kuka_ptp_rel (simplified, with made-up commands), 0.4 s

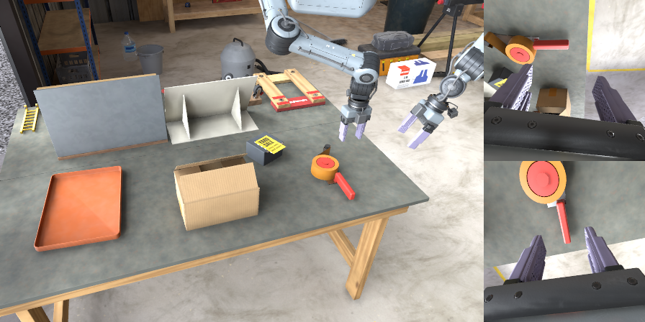R joints 61 -17 -105 74 -76 -25 151, 273 155 230, 0 0 -100, -50 87 0, 56. L joints 45 85 -83 118 -41 -1 39, 322 333 290, 12 -41 -91, 96 27 0, 85. Torso joints 683. Base. Camera 1478 48 999, -76 -19 -62, -25 97 1

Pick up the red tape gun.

R: PTP_REL {A1 -0.37, A2 -0.03, A3 -0.28, A4 -0.52, A5 0.47, A6 -0.18, A7 -0.51}
L: PTP_REL {A1 -0.19, A2 -0.34, A3 -0.32, A4 -0.48, A5 0.43, A6 -0.09, A7 -0.32}
SET_torso({t1 -37.2})
